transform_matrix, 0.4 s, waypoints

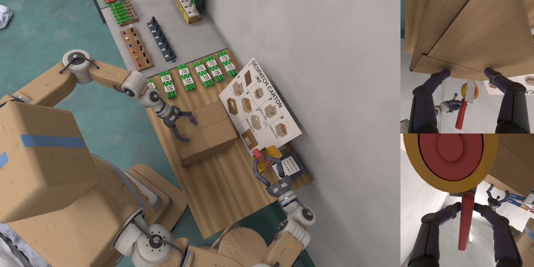R 462 -410 304, 46 87 -17, -83 36 -42, 15, tips 0 -16 145, 0 15 146. L 426 -108 213, 16 -69 -70, 97 23 0, 65, tips 0 41 146, 0 -41 147. Base. Camera 137 -320 1133, 31 17 -94, 58 -81 4
right matrix: 0.307 -0.834 0.458 0.462 -0.331 0.358 0.873 -0.410 -0.892 -0.420 -0.166 0.304; gripper: 0.015; thumb: 0.000 -0.016 0.145; index: 0.000 0.015 0.146
left matrix: -0.166 0.972 0.164 0.426 0.682 0.233 -0.693 -0.108 -0.713 -0.004 -0.702 0.213; gripper: 0.065; thumb: 0.000 0.041 0.146; index: 0.000 -0.041 0.147
base: 0.000 0.000 0.000

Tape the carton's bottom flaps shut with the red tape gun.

right matrix: 0.181 -0.834 0.522 0.509 -0.109 0.510 0.853 -0.392 -0.977 -0.211 0.001 0.356; gripper: 0.000; thumb: 0.000 0.015 0.127; index: 0.000 -0.030 0.114
left matrix: -0.172 0.971 0.165 0.425 0.684 0.238 -0.690 -0.107 -0.709 -0.006 -0.705 0.205; gripper: 0.074; thumb: 0.000 0.044 0.146; index: 0.000 -0.046 0.147
base: 0.000 0.000 0.001
